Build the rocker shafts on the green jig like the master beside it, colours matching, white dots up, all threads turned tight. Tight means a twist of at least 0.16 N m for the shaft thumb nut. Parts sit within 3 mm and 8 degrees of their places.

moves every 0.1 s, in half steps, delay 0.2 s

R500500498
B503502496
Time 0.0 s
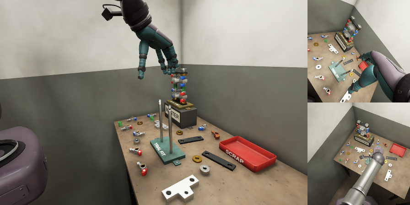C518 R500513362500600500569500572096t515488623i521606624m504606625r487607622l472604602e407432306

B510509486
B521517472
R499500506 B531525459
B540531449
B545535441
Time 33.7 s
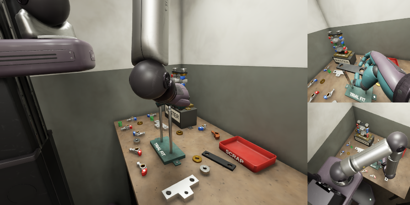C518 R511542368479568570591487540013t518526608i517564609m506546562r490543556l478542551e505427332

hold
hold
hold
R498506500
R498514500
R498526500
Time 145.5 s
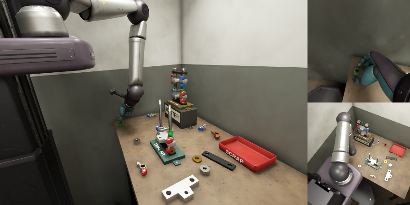C518 R446585435458591493483500598021t515521624i515572625m507544574r490541565l478539559e485453427

R498518500
hold
hold
hold
hold
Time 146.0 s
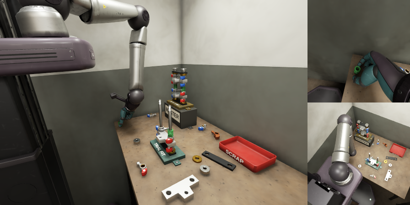C518 R446590436458591493483500598021t515521624i515572625m507544574r490541565l478539559e485459427

Rt500511500i500489500
hold
Rt500510500i501489500
Rt500503500
Rt501501500i501496499
Rt501505498i501493497m500500498r500500498l501501499
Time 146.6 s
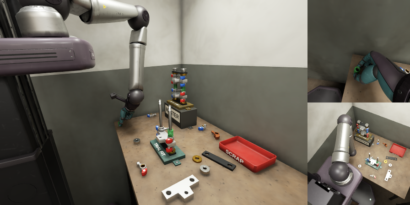C518 R446590436458591493483500598008t515530624i515563626m507544574r490541565l478539559e485459427

Rt501510497i501489496m500500497r500500497l501501497
Rt501511497i501491497
R500490498t501512497i501490497m500500497r500500497l501500497
R500474498m500500497r500500497l500500498
R509452494m500500497l500500498
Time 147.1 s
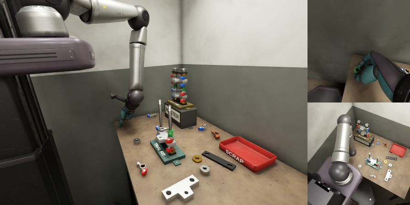C518 R446590436458591493483500598007t515530624i515561625m507544572r490541563l479540557e485459427

R527430485m500500497r499500497l500500498
R551410475
R573396466m500500497r500501497l500501498
R587388459e507386459
R594386452m500500497r500501498l500501498
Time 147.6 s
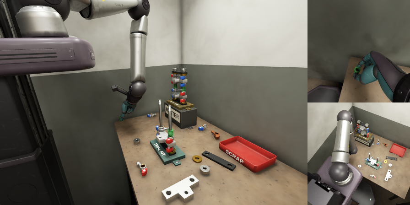C518 R451578434459591493483500599007t515531624i515561625m507544568r490541559l479540554e487449425

R597388444
R599394434m500500497r499501499l500501499
R601400425
R600406416
R599412410
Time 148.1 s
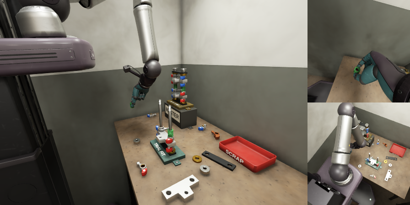C518 R471556424459591493483499599007t515531624i515561625m507544563r490542556l478541551e488427415

R599418404
R597424400
R598426396
R593434401
R584446407
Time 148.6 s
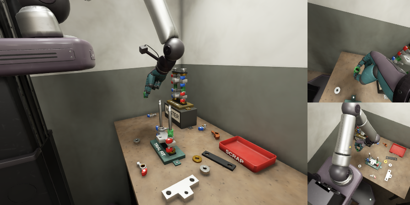C518 R491539407459591493483499599007t515531624i515561625m507544563r490542556l478542551e490415404

R566468427
R543496451
R523512474
R508514487
hold
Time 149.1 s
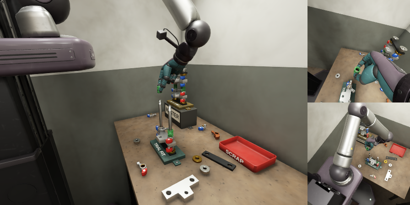C518 R506532392458591493483500599007t515531624i515561625m507544563r490542556l478542551e494414395

hold
hold
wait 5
R495502485498500500500
R491504470
R489510461496500501500
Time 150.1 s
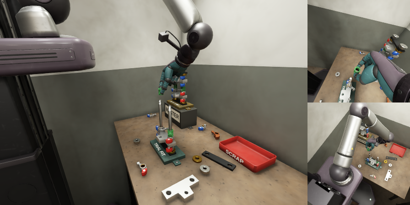C518 R506534391458591493483500598007t515531624i515561625m507544563r490542556l478542551e496415394

R491514462
R493520472
R495526483498500500500
R497530491t503511497i502490498m500501500r500501499
R498532498
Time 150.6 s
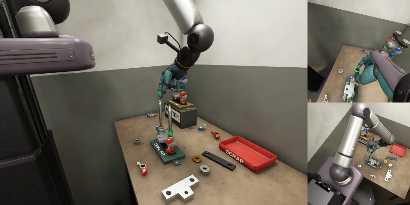C518 R505536385458590491483502598007t515531624i515561625m507544563r490542556l478542551e498417393

R498542500
R498554500
R498576498
R498594498
R498602498
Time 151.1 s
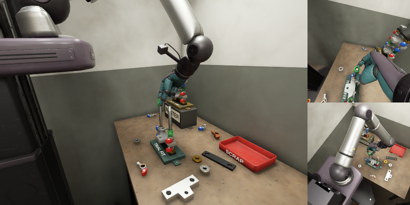C518 R505547385458590491483502598007t516531624i516562626m507545562r490543556l478542551e502426393

R498600498
R498582498
R498562498
R498538498
hold
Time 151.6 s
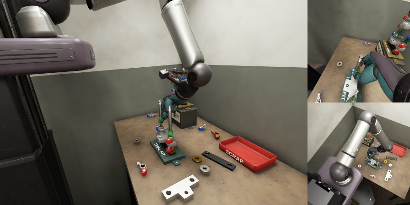C518 R505565384458590491483502598007t516531624i516562626m507545562r490543556l478542551e508441392

hold
Rt501509497i501489496
hold
hold
Rt500507498i501492497
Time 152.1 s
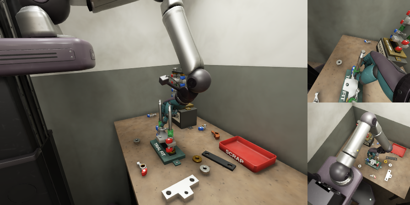C518 R505567384458590491483502598007t516531624i516562626m507545563r490543556l478542551e509443391

Rt500503500i500497500
Rt500499500i500501500
Rt500497500i500503500
R498498500t500495500i500505500
Rt500489500i500512499m500499505r500498504l501498502
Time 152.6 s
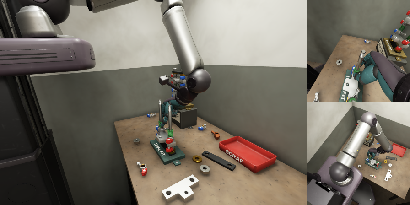C518 R505567384458590491483502598009t516530624i515563626m507545563r490543556l478542551e509443391

Rt500492501i500509500m500499506r500499504l501497503
Ri500505500m499500506r500498507l501498505
Rm499500506
Rm500500505r500500504l500500503
R500496498m500499504r500500502
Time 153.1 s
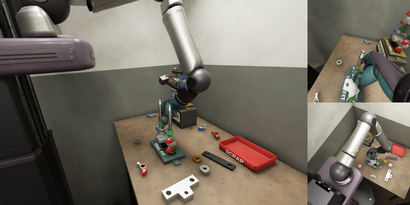C518 R505567384458590491483502598024t515520625i515574626m506544569r490541561l479539555e509443391

R503482496502502500500m500500502r500500502l500500502
R514466490502506500500r500500502
R547456476504518499500m500500501r500500502l501500502
R582456460504532499500
R610464443504546499500
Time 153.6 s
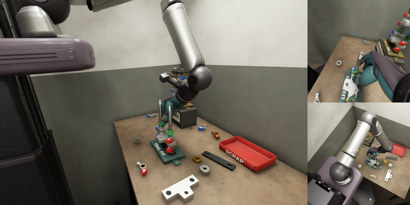C518 R506564384458590492485502599024t515520625i515574626m506544574r490541565l478539558e509441391

R617476426502556500500
R600500406500564500500
R570524393500568500500
R529550383500570500500
R491564382500570498500
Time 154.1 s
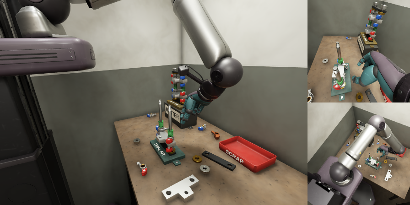C518 R527559372458590508519500598024t515520625i515574626m506543574r490541566l479539559e513441377

R444564394500570498500
R408556412500570498500
R377540437498568500500
R357528458498564500500
R346520474498560500500
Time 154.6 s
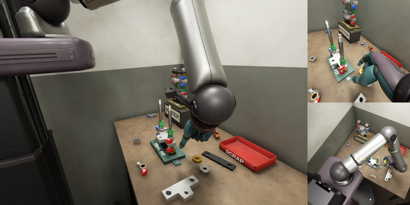C518 R519572350468590529566499575024t515520625i515574626m506543574r490541566l479539559e516449352

R344518484500556500500
R358524489500550500500
R377532492500542500500
R414538495498530502500
R445538498500518502500
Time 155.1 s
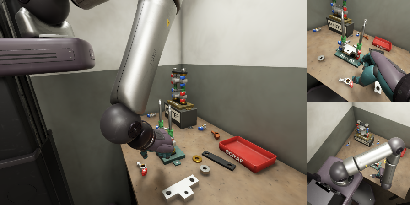C518 R493576346480590538588499547024t515520625i515574626m506543574r490541566l479539559e513453337

R472528499
R488516500500504500500
hold
hold
hold
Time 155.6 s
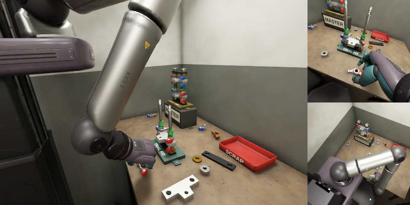C518 R484582346484590539593500537024t515520625i515574626m506543574r490541566l479539559e511462328

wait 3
R498498502
hold
R497500504
hold
R498500502
hold
hold
R502510502
R507520505500498500500
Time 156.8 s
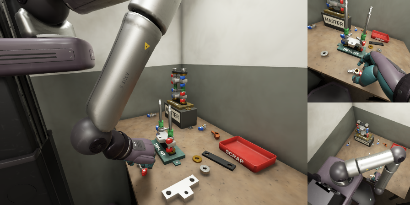C518 R484582346484591539593500537024t515520625i515574626m506543574r490541566l479539559e511463328

R509534506
R509540506
R506538503
R504530503
hold
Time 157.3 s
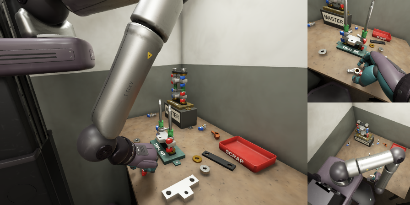C518 R485587347483590539592500538024t515520625i515574626m506543574r490541566l479539559e511466328

hold
hold
hold
R498500500t500508500i500493500
Rt500514500i500487500
Ri500487500
